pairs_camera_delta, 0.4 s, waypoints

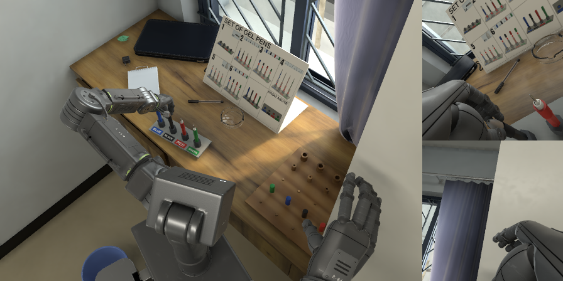R 166 89 563, 13 -50 85, 51 -70 -49, 81, tips 13 -10 103, 18 89 104, 3 90 105, -11 90 102, -24 88 86. L -159 -99 1500, 8 57 81, -41 76 -50, 7, tips 13 -29 104, 20 -48 106, 5 -49 104, -8 -34 52, -18 -34 47. Base. Camera 2165, -8 -57 -82

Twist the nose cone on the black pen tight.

R: position x=-1 y=+1 z=+0 rotation rx=+0.0 ry=-0.1 rz=+0.0 thumb thumb_x=+0 thumb_y=+0 thumb_z=+0 | L: position x=-1 y=+0 z=+0 rotation rx=+2.2 ry=+14.8 rz=+21.2 grip=-7 thumb thumb_x=-1 thumb_y=-4 thumb_z=-1 index index_x=+0 index_y=+4 index_z=-2 middle middle_x=+0 middle_y=+1 middle_z=+0 ring ring_x=+0 ring_y=+0 ring_z=+0 little little_x=+1 little_y=+0 little_z=+1 | base forward=+0 left=+0 turn_left=+0.0
